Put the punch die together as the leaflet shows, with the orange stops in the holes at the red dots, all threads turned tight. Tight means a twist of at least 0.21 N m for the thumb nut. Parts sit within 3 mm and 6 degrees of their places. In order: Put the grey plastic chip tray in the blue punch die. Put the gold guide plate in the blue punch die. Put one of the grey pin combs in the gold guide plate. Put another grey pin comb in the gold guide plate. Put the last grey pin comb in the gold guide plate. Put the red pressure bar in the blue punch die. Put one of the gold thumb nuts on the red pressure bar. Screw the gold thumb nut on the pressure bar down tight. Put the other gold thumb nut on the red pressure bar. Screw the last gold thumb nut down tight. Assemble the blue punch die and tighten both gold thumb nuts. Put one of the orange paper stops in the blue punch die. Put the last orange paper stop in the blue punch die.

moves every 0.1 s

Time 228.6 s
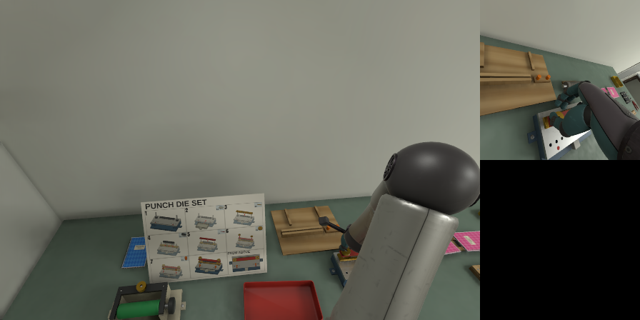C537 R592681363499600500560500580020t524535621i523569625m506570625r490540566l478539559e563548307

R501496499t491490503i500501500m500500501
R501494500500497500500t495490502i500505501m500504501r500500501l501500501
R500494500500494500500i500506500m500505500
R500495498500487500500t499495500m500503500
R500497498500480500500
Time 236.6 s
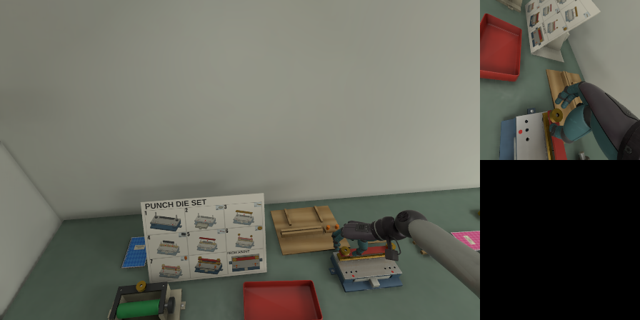C537 R592680361500600500415500553040t514519624i524574625m506574625r490541562l478540557e618596267

R512484500500499500500r500500502l500500502
R526488502500498500500r500500502
R540490504500496500500r500500502
R552493506500495500500r500500502l501500501e503516510
R560495506500495499500e503518516
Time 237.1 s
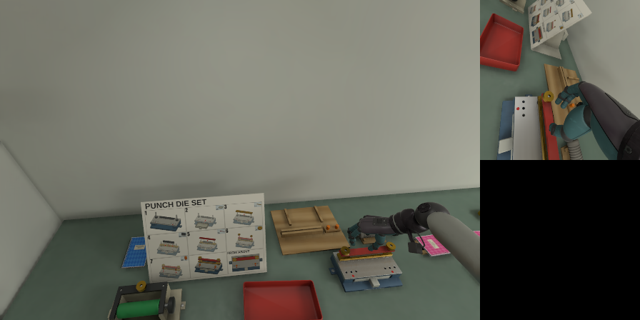C537 R608675362500600500413499549039t514520625i524574625m506573625r490541565l478540558e619597268

R563499506500495499500r500499501e502521520
R562501506500495499500l500499501
R553503505500495500500
R543503504499496500500
R528506502
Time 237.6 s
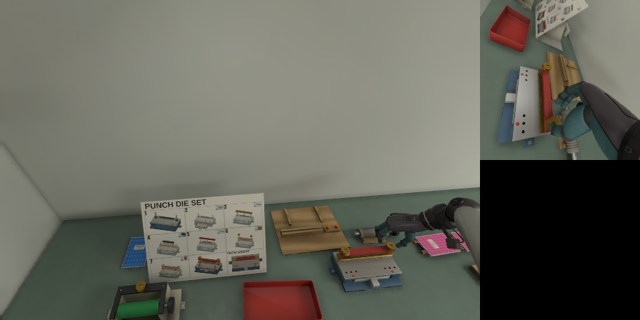C537 R632676365499600500409499542039t514520625i524574625m506573625r490540566l478539560e618606279

R514510501500499499500
R505509500
hold
hold
hold
R499503499
